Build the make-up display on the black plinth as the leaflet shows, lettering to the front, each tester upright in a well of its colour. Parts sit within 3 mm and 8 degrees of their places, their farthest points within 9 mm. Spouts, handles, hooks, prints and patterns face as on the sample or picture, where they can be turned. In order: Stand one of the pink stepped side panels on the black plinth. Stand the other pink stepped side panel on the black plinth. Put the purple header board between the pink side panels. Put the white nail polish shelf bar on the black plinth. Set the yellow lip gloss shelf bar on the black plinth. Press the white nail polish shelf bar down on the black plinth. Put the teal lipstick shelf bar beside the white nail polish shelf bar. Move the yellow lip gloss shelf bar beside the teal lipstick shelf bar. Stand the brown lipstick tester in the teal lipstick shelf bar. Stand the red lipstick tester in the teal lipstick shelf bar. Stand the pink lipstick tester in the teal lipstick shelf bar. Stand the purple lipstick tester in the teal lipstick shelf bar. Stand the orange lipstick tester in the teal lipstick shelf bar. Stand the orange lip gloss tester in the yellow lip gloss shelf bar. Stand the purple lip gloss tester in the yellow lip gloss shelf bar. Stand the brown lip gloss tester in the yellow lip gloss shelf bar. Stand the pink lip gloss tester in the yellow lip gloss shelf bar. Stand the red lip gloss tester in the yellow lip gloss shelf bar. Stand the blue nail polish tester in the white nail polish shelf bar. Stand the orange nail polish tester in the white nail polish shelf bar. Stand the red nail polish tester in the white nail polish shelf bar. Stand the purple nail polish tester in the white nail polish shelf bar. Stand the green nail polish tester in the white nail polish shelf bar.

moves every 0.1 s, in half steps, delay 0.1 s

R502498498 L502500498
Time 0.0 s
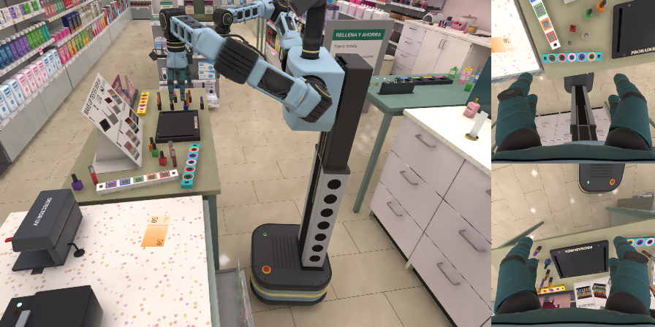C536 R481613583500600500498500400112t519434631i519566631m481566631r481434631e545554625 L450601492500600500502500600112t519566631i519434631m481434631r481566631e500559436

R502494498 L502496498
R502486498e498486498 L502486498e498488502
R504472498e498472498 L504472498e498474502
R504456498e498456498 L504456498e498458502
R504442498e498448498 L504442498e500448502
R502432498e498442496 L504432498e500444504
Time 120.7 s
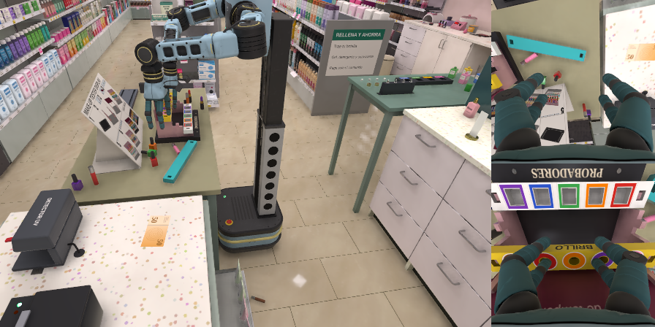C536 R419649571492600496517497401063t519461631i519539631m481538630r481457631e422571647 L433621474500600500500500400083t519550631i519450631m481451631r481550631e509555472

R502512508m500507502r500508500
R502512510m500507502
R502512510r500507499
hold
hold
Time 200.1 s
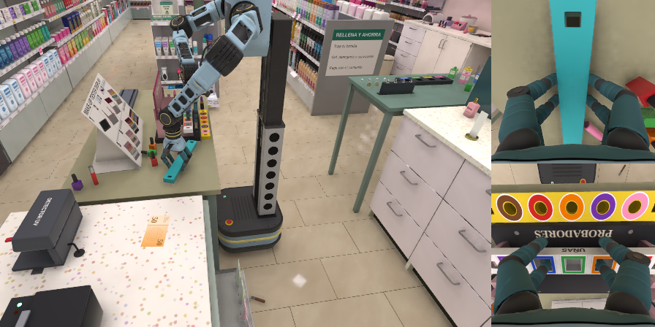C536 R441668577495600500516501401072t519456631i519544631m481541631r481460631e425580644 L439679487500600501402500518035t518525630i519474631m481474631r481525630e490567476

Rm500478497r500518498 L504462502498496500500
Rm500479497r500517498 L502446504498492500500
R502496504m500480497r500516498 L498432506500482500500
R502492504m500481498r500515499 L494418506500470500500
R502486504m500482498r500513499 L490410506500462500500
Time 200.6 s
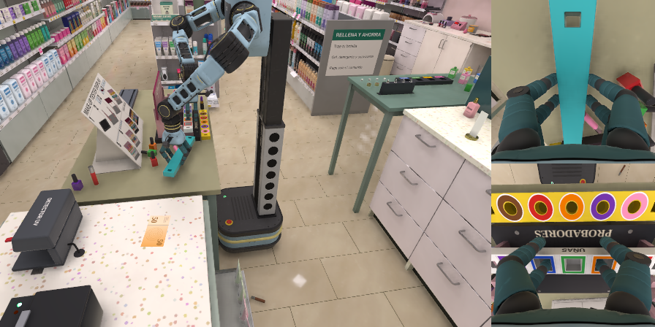C536 R441667577495600500516500401077t519453631i519546631m481541631r481460631e425580644 L439670487500600500401500512035t518525630i519474631m481474631r481525630e494564474

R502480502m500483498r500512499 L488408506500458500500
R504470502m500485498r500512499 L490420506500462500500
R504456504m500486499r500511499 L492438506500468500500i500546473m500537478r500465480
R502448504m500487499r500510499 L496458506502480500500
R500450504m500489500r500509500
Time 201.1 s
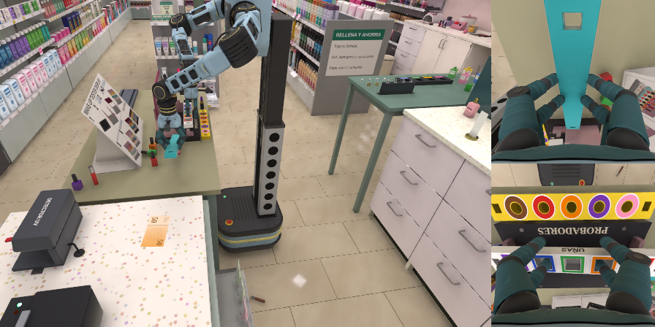C536 R441662577496600499517500401077t519453631i519546631m481540631r481458632e424578645 L437654488500600499401500486035t518525630i519474631m481480629r481519629e501560472

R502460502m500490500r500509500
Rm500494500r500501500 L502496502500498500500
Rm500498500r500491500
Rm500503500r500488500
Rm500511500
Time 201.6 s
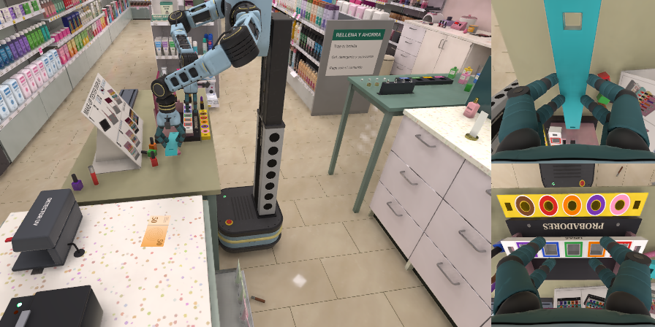C536 R441656577495600500516500401077t519453631i519546631m481533631r481461631e423575646 L437652488500600500402500482035t518525630i519474631m481480629r481519629e502559472

Rm500512500
Rt500497500i500504500m500513499r500494499
R502498502t500494500i500507500m500512499r500492499 L510500502504500500500
Rm500509500r500493500 L520504501506500502500
L536510499512500502500i500546472
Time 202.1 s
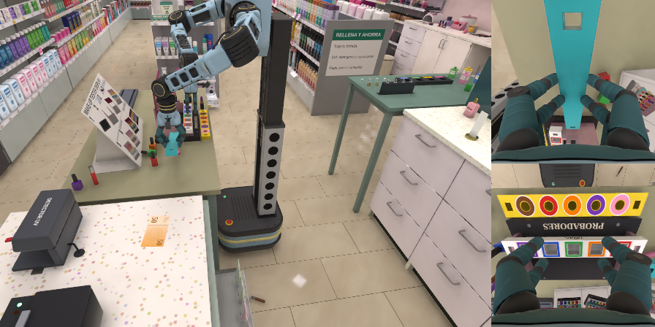C536 R441656577495600500516500401084t519450631i519550631m481549631r481450631e423575646 L437653488500600501402500482035t518525630i519474631m481480629r481519629e502559472

L548514496514502504500
R502498502 L558518494518502503500
L564522494520502505500
L564526494520500505500
L562530496520500505500
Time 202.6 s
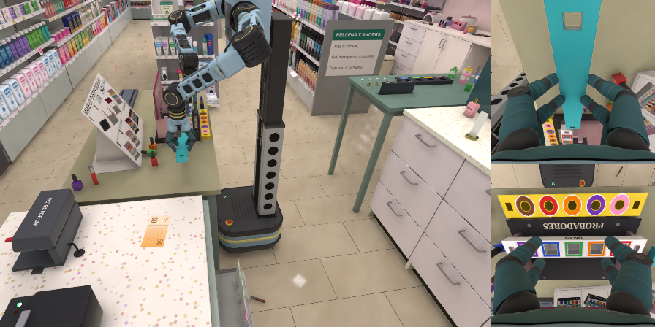C536 R441656577495600500516500401089t519448631i519553631m481553631r481447631e423575646 L447657487497599512401500483035t518525630i519474631m481480629r481519629e510559472

L560534496518500503500
L556538494516500503500
L548542496514500504500
L538544497510500502500
L524542499508502502500
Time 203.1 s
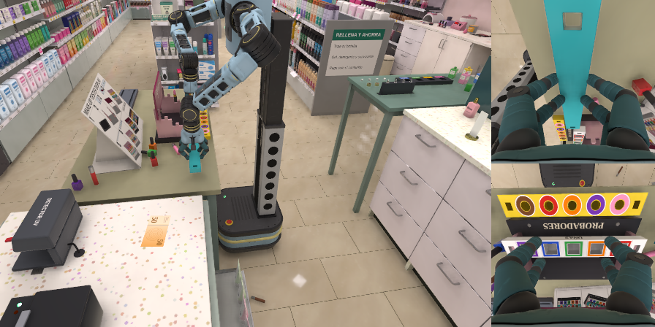C536 R441656577495600500516500401089t519448631i519553631m481553631r481447631e423575646 L458665486495597524401499483035t518525630i519474631m481480629r481519629e517558473

L514538500
L508532502
L504526504500500500500
hold
L502506504
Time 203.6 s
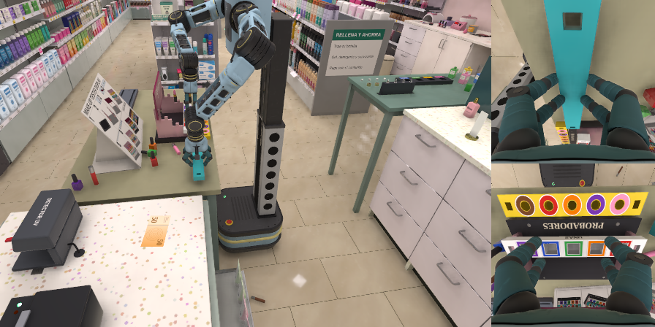C536 R441656577495600500516500401089t519448631i519553631m481553631r481447631e423575646 L461672485495596527401499484035t518525630i519474631m481480629r481519629e513560472

hold
Li500546471r500465481
L502498502
hold
Rt500506500i500495500m500496500r500504500 L502502502
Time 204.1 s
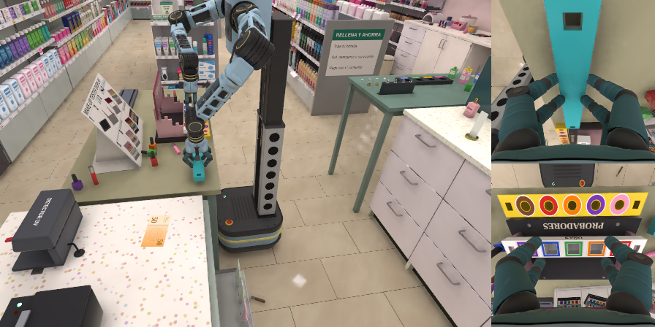C536 R441656577495600500516500401089t519448631i519553631m481553631r481447631e423575646 L461673485495596526401499484035t518525630i519474630m481480629r481519629e512561472

L502508502
R502500504i500495500m500496500r500504500 L502514504
Rt500504500i500495500m500496500r500504500 L500518504
Ri500496500m500496500r500504500 L500516504t500484495i500527489m500520491r500481492
R502500502m500495500r500505500 Lt500499500i500499500m500499500r500500499
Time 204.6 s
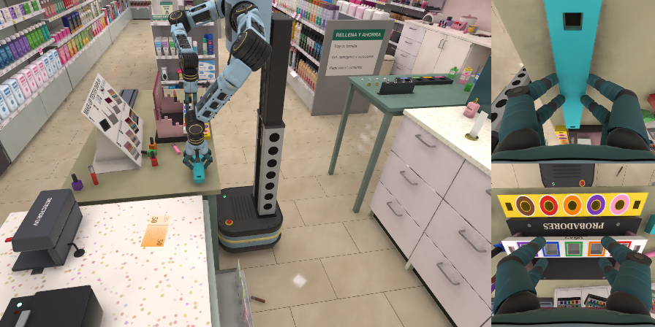C536 R441656577495600500516500401075t519455631i519546631m481548631r481452631e423575646 L461676485495596527401499484035t518525630i519474631m481480629r481519629e510562472

R502506502t500504500i500495500m500495500r500505500 Lt500502500i500498500m500498500r500502500
R500518502500500498500t500509500i500486500m500487500r500513500 L502498502t500504500i500496500m500495500r500505500
R500530504500500496500t500499500i500499500m500499500r500501500 Lt500510500i500491500m500486501r500515501
R498540504500500494500t500497500i500503500 Lt500512500i500489500m500482501r500515501
R500542502500498494500 Lt500507501i500493501m500486502r500512502
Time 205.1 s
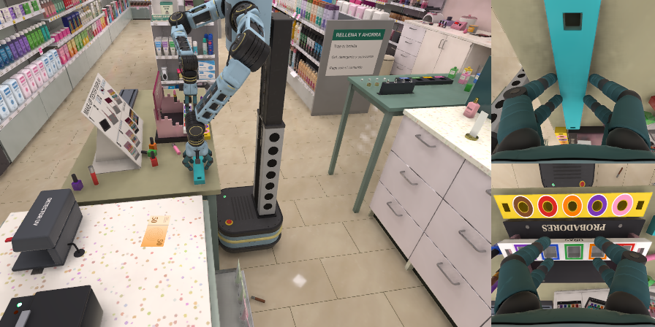C536 R441659577497600500516500401064t519459631i519539631m481540631r481460631e423576646 L461677485495596527401499484049t518532630i519467631m481473630r481527630e509562472

R500540504 Li500497500m500493501r500507501
R500532502500500496500 Lm500498501
R502526502e504508494 Li500501500
R502522502 L502494504498500500500
R502518502 L502486506496500500500
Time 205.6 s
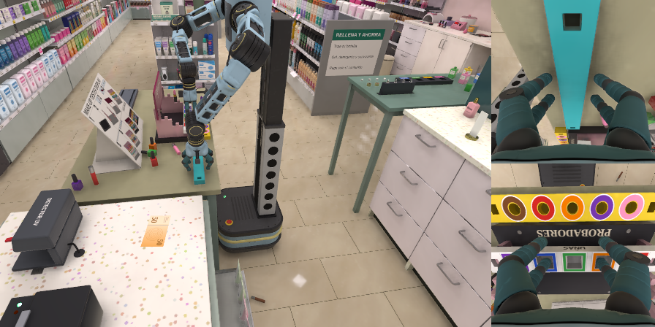C536 R441667577500600500517500401072t519456631i519544631m481545631r481456631e425580646 L461677485495596527401499484058t518537631i519463631m481462631r481536631e509562472

R500508504 L500484514490500498500
R502492504 L501488522480500495500
R502478504 L499494528472498493500
R500466502 L497498532466498493500
R500462502 L495498530468498495500
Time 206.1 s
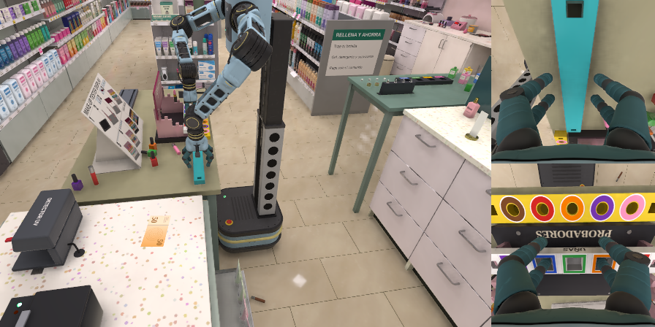C536 R441666577500600500516500401072t519456631i519544631m481545631r481456631e425580645 L461675488498599515401500484058t518537631i519463631m481463631r481536631e511561472

R502462502 L497498526472498497500
R502470502 L497498518
L500500510490500498500
hold
hold
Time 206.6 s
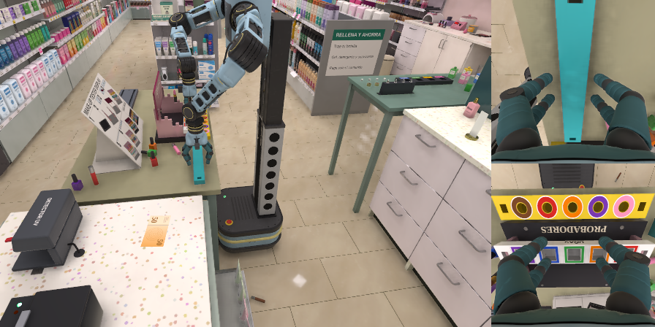C536 R441660577500600500517500401072t519456631i519544631m481545631r481456631e424577646 L460675492500600500401500483058t518537631i519463631m481463631r481536631e508563472

hold
hold
R498484514496500498500t500505500i500495500m500495500r500505500 L500508504
R495468526492502498500 L500516504
R490442548484506495500t500505500i500495500 L500520504
R484420565478508493500t500503500i500495500m500495500r500505500 L502518504
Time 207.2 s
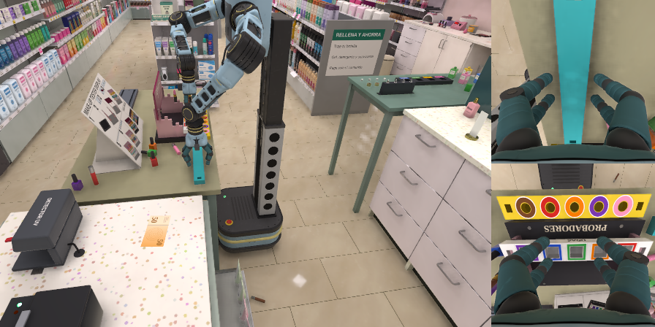C536 R440656580501600496515496401064t519460631i519540631m481541631r481460631e422575653 L460677492500600500401500483058t518537631i519463631m481463631r481536631e505564473

R483402581474510491500t500513499i500481498m500481498r500519498e495446642 L502514504
R481392587472512489500t500505500i500493500m500493500r500507500e511442654 Lt500494500i500506500m500506500r500494500
R481386585470512487500t500498500i500502500m500502500r500498500e530442659 L502504502t500488500i500512500m500512500r500488500
R479380575468514487500e545444655 Lt500488500i500512500m500512500r500488500
R478376553463514485500r500493500 Lt500490500i500511500m500512500r500489500
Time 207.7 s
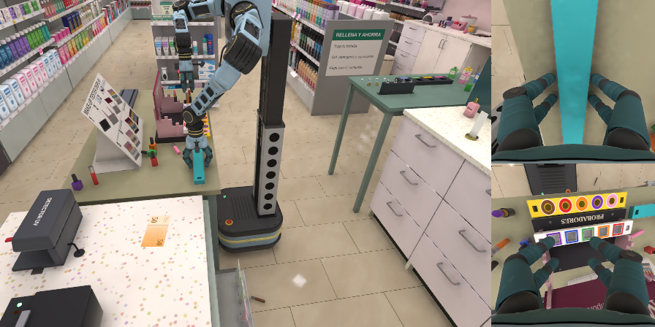C536 R436637594506597478507477403052t519465631i519533631m481533631r481467631e423566677 L460679492500600500401500483044t518530631i519469631m481469631r481530631e504565473

R479372529459516485500 Lt500492498i500513497m500513497r500487497
R478372495457516483500 Lt500480492i500532487m500531487r500470487
R479374469457516483500 Lt500470485i500546473m500545473r500455474
R478376449455516484500 Lt500469485i500546472m500546472r500455473
R480378441455516484500e506486510 Lt500470486m500545473
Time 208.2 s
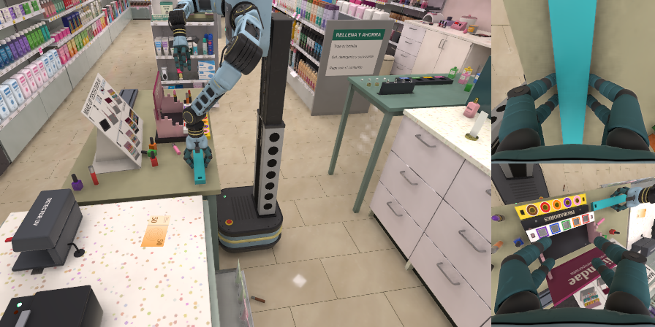C536 R431611595512586451493451413059t519462631i519537631m481538631r481462631e433559698 L460679492500600500401500483035t518525630i519474631m481474631r481525631e504565473

R480384439455516484500e500486500 Lt500471487
R482392443459516485500 Lr500456474
R486412452466512487500 L502490502i500545473
R491434466474510491500 L502478502
R495460480 L502470502
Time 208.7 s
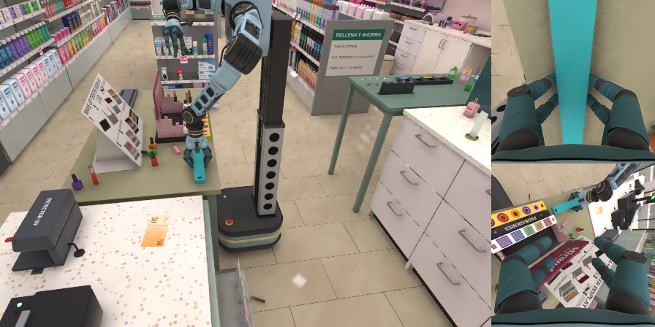C536 R427590583513568428479431431060t519462631i519537631m481538631r481462631e433556699 L460679492500600500401500483035t518525630i519474631m481474631r481525631e504565473

R500480492 L502464502
L502462502
L502462502
R502500502498500500500 L502464502
L500470502
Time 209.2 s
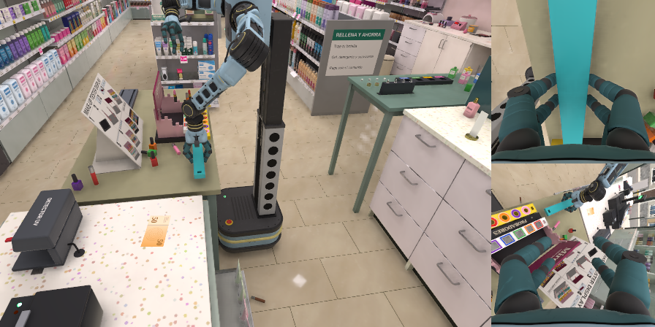C536 R427586581513565425477428434060t519462631i519537631m481538631r481462631e433556698 L460672492500600500401500483035t518525630i519474631m481474631r481525631e509562472

L500478502
hold
hold
hold
hold
L502492504502498498500
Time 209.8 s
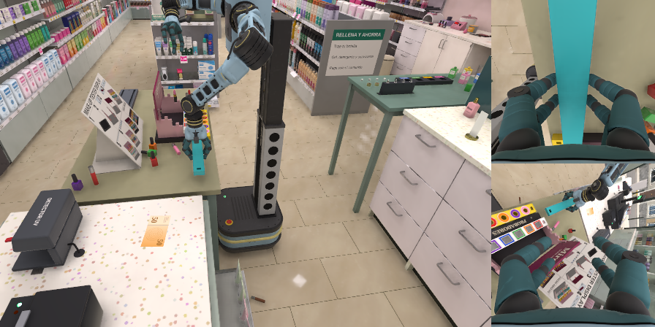C536 R427586581513564424477428435060t519462631i519537631m481538631r481462631e433556698 L460669492500600500401500483035t518525630i519474631m481474631r481525631e511561472

L500484506506496496500
L496470508512494490500
L492458512516492485500
L490446514521488479500
L491436518525486475500
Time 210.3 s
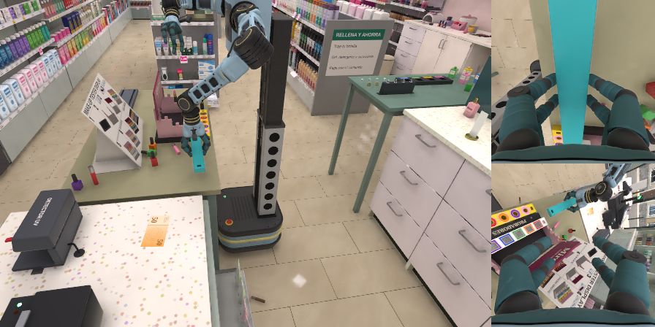C536 R427586581513564424477428435060t519462631i519537631m481538631r481462631e433556698 L459664493506600506402507480035t518525630i519474631m481474631r481525631e512560472

L487426520529484471500
L487420522531484469500
L485416525533484469500
L485418527533484467500
L485420527535482467500
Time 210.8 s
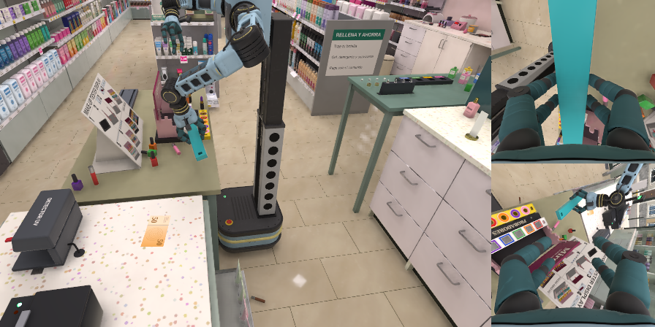C536 R427586581513564424477428435060t519462631i519537631m481538631r481462631e433556698 L456648498526592530410534473035t518525630i519474631m481474631r481525631e508559472

L487426528535482467500
L487432532533482467500
L489438534533484469500
L489444538533484467500
L489448540533482469500
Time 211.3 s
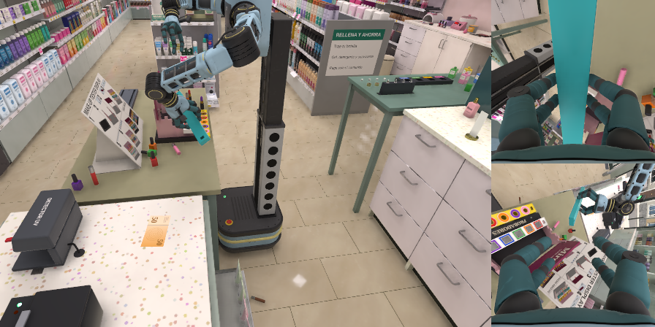C536 R427586581513564424477428435060t519462631i519537631m481538631r481462631e433556698 L454634505540574554424560473035t518525630i519474631m481474631r481525631e501560472

L491452542533482467500
L492456544533482469500
L492462548533484469500e462508507
L492466550533484469500
L494468550533482467500
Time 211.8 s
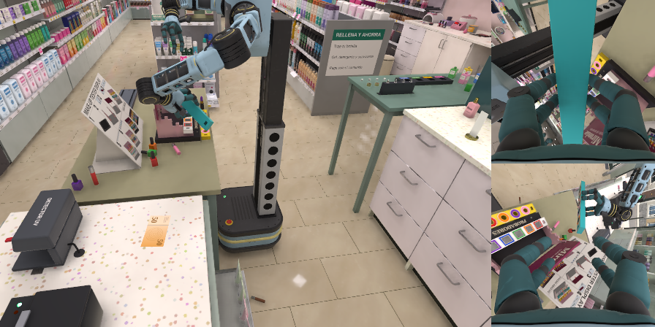C536 R427586581513564424477428435060t519462631i519537631m481538631r481462631e433556698 L452625513546552572441579481035t518525630i519474631m481474631r481525631e496561473

L494470552533482467500
L494470552533482467500
L494472554533482469500
L494472554533482469500
L496472554533482469500
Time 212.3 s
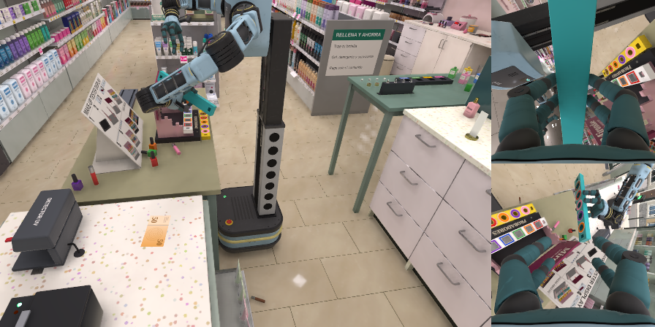C536 R427586581513564424477428435060t519462631i519537631m481538631r481462631e433556698 L450618525544520588466594496035t518525630i519474631m481474631r481525631e490565475

L496472554533482469500
L496474554533482469500
L496474554533482469500
L496474556533482467500
L496472556533482467500
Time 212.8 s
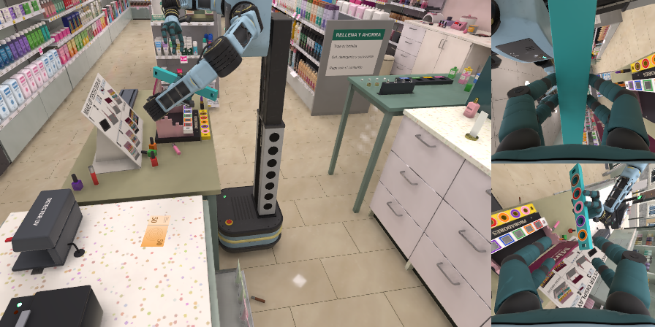C536 R427586581513564424477428435060t519462631i519537631m481538631r481462631e433556698 L449613535535493593485598514035t518525630i519474631m481474631r481525631e489568476

L496472556533482467500
L496472554533482469500
L496472556533482469500
L498472556533482469500e496518506
L498472556533482469500
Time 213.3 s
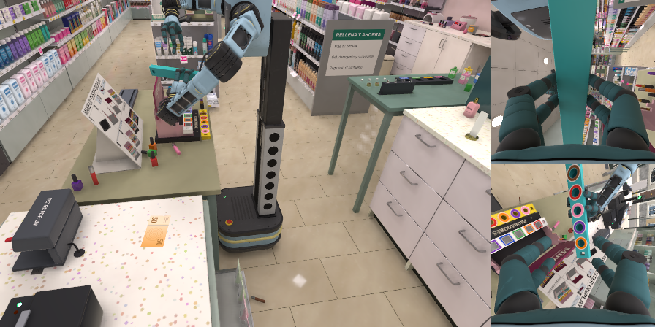C536 R427586581513564424477428435060t519462631i519537631m481538631r481462631e433556698 L447607546518464592504593536035t518525630i519474631m481474631r481525631e489573477

L498472556533482469500
L498472556533482469500
L498472558531482469500t500472488i500545472m500545472r500456473
L498468558529484471500
L496464560523488477500
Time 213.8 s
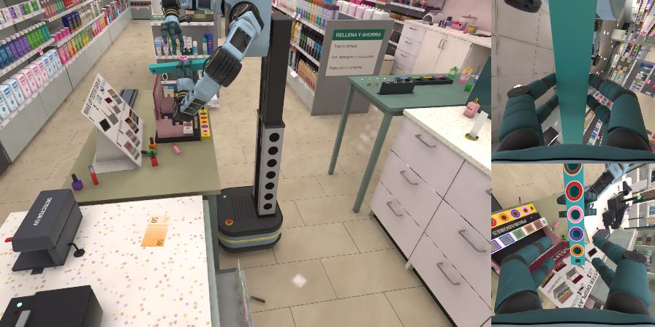C536 R427586581513564424477428435060t519462631i519537631m481538631r481462631e433556698 L445601557497442582518580557035t518525630i519474631m481474631r481525631e489577479

L496460558517490481500
L496464550
L497472538
L501482522
hold
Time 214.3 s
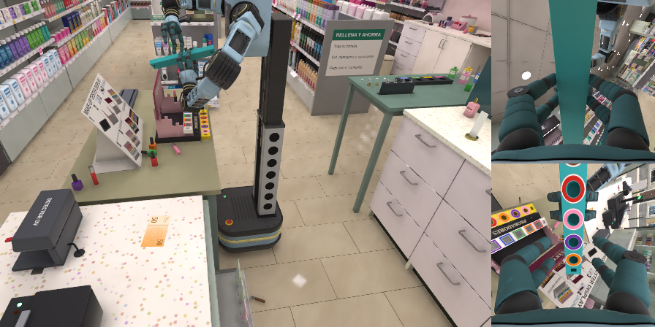C536 R427586581513564424477428435060t519462631i519537631m481538631r481462631e433556698 L444594567486435575523572566035t518525630i519474631m481474631r481525631e488580480

L502494504
hold
hold
hold
R506508490
R507520478
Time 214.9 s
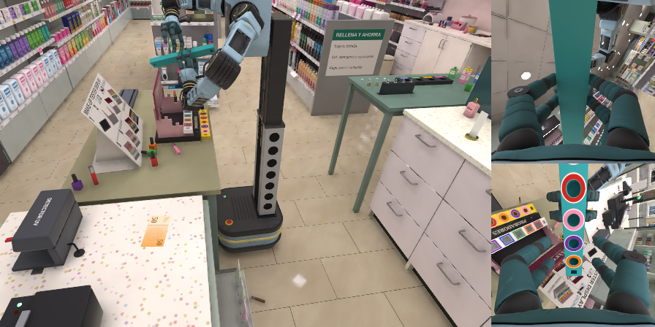C536 R427586581513564424477428435060t519462631i519537631m481538631r481462631e433556698 L444593567486435575522572566035t518525630i519474631m481474631r481525631e488580480

R511530464500500498500
R510536456
R511534458
R509530464
R509524472
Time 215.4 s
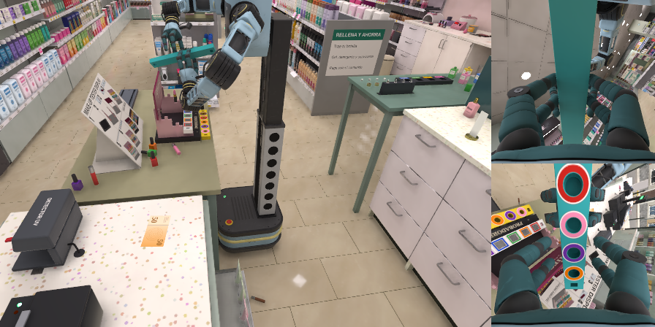C536 R428592574514564424476428435060t519462631i519537631m481538631r481462631e429559692 L444593567486435575522572566035t518525630i519474631m481474631r481525631e488580480

R509520478t500506500i500494500m500494500r500506500
R507512484t500512500i500488500m500488500r500512500
R504508492t500512500i500488500m500488500r500512500
Rt500512500i500488500m500488500r500512500
Rt500508498i500488497m500488497r500512497
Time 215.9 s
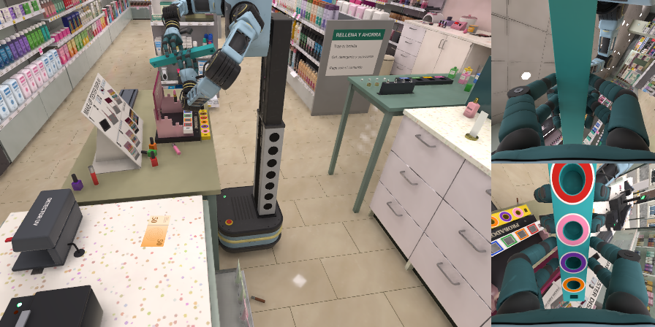C536 R429596569513564424476428435040t519472631i519528631m481528631r481472631e426560688 L444593567486435575522572566035t518525630i519474631m481474631r481525631e488580480

Rt500519494i500470489m500470489r500529489
Rt500529486i500455475m500455475r500543476
Rt500531485i500453472m500453472r500545473
hold
Rr500544474
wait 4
L504500502t500485496i500526490m500526490r500475490
L504502500t500501500i500501500m500501500r500501500
Lt500502500i500498500m500498500r500502500
L502500500500500500500t500504500i500496500m500496500r500504500
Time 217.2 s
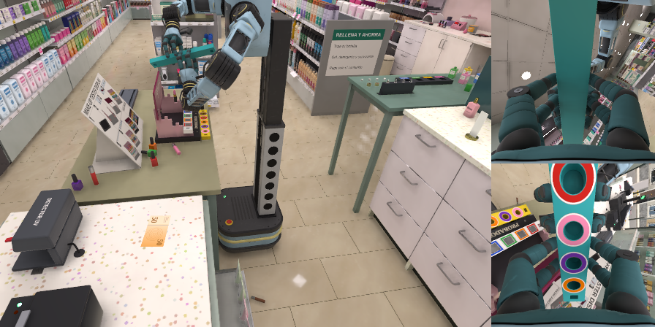C536 R429596569513564424476428435035t519475630i519526631m481526631r481475630e426560688 L444593567486435575522572566036t518526630i519474631m481474631r481526631e488580480

Lt500509500i500491500m500490500r500509500
Lt500510501i500490500m500489500r500510500
Lt500507501i500493500m500493500r500507500
hold
hold
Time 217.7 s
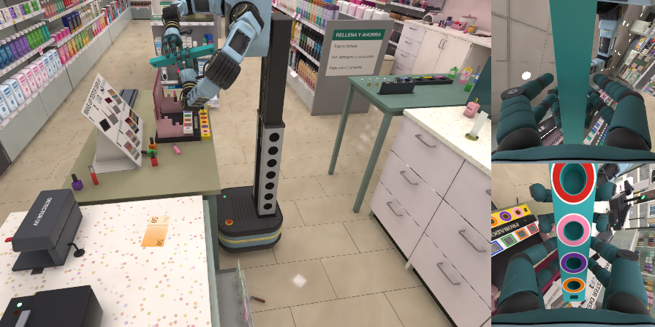C536 R429596569513564424476428435035t519475630i519526631m481526631r481475630e426560688 L444593567486435575523572566057t518537631i519464631m481463631r481536631e488580480

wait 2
L506510490
L509522476t500506500i500494500m500494500r500506500
Rt499529487 L512538456496500502500t500518500i500482500m500482500r500518500
L514544439490502504500t500520500i500480500m500480500r500520500
L516542431480506507500r500516500
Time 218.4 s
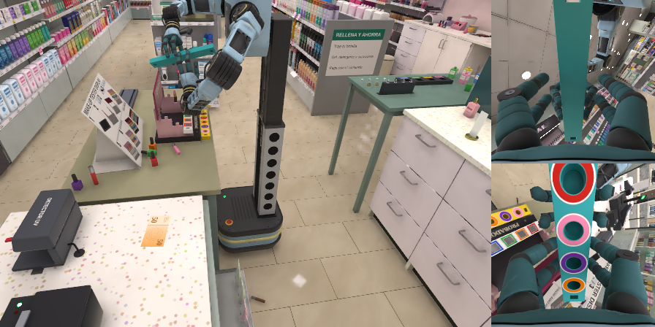C536 R429596569513564424476428435035t519475630i519526631m481526631r481475630e426560688 L445597562486436576522572565078t518548632i519454631m481454632r481546631e489580480

L518534431468510509500
L518526433460512513500
R502496504 L516520435457514516500e525450479
R502492510 L516518437455514516500
R503488518502504498500 L516516437455514516500
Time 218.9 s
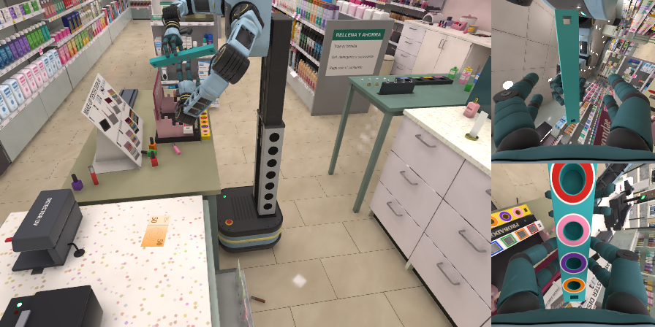C536 R429596569513564424476428435035t518475630i519526631m481526631r481475630e426560688 L448604548497455589520587545099t518558631i519443631m481443631r481558631e495573476

R505490524508510496500e504480512 L516518439455514516500
R509494524512516494500e500474510 L516518439457514516500e528468491
R513502522518524491500 L516516439456514514500e526470493
R515508520522530491500 L516516439454514514500e522466493
R519514519526534489500 L516518439454514514500e524472495
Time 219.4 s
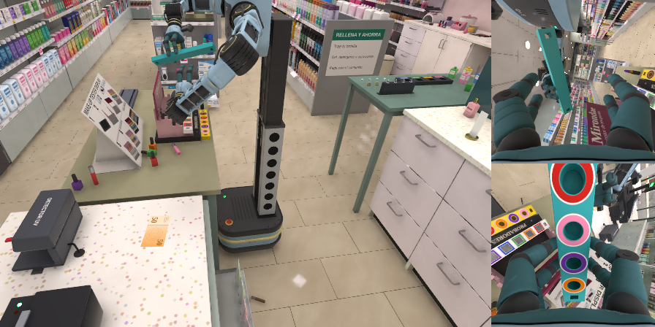C536 R430595573508569428467434433035t518475630i519526631m481526631r481475630e427557690 L451609536509485599513598514099t518558631i519443631m481443631r481558631e501566473

R519516519528538487500 L516518439455514516500
R519516519528538487500 L516516439455514516500
R519518519530540487500 L516516439455514516500
R519520519530540487500 L516516441455514516500
R519522519530540487500 L518518441454514514500
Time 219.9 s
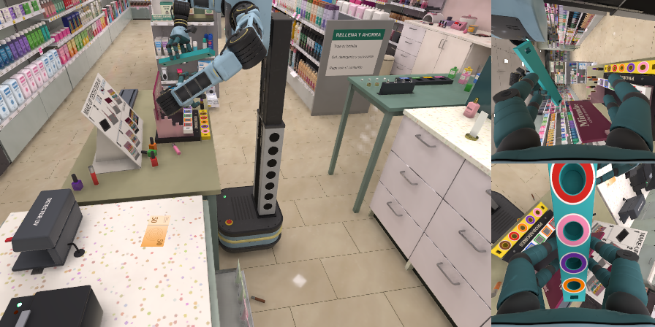C536 R433600577497583444442453434035t518475630i519526631m481526631r481475630e424551684 L454614521519522596501597478099t518558631i519443631m481443631r481558631e508560472

R517524517528538487500 L518518441454514514500
R517524517528538487500 L520518441454514514500
R515526518528538487500 L518516443455514516500
R513530518530540487500 L520516443455514516500
R509534518530540487500 L520518443455514516500
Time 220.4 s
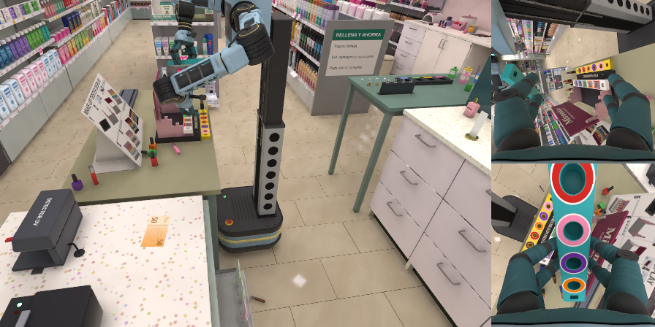C536 R436605580493592461423470444035t518475630i519526631m481526631r481475630e422549677 L458618510523550584489587451099t518558631i519443631m481443631r481558631e513557472

R507538518530540487500e490494446 L522518443454514514500
R503544516530538487500 L522520443454514514500
R501554516528538487500 L522518443454514514500
R490568512528538489500 L522518443455514516500
R482582511526536489500 L524520443455514516500
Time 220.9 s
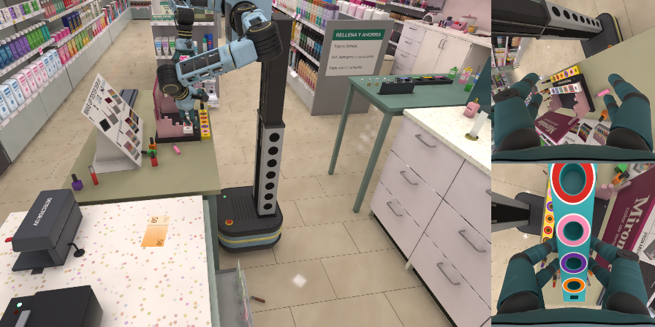C536 R436615584494598484408489463035t518475630i519526631m481526631r481475630e420549667 L462623497524576561475566429099t518558631i519443631m481443631r481558631e520555473

R474592509522530491500 L524520443455514516500
R470598507518524491500 L524520443454514514500e536496507
R470594503512518496500e501544470 L524520445454514514500e538498513
R472590501508512498500e501540476 L526520445454514514500
R476580501504508500500e503538476 L526520445454514514500
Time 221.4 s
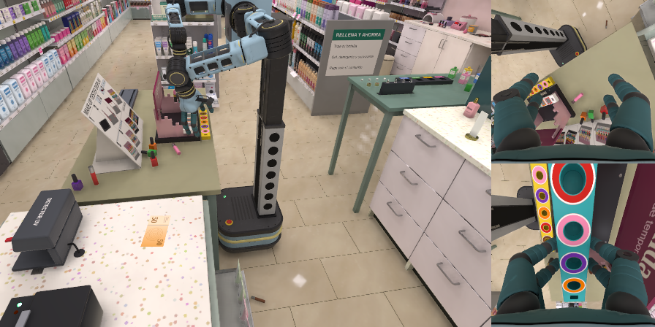C536 R430634585499600499402499481035t518475630i519526631m481526631r481475630e419557659 L466628484519593532462537415099t518558631i519442631m481443631r481558631e528554475

R480576501e504536486 L526520443454514514500
R482570501 L526520443455514516500
R484564501 L524522445455514516500
R486554500 L524520449456514514500
R490540500 L522518453458512513500
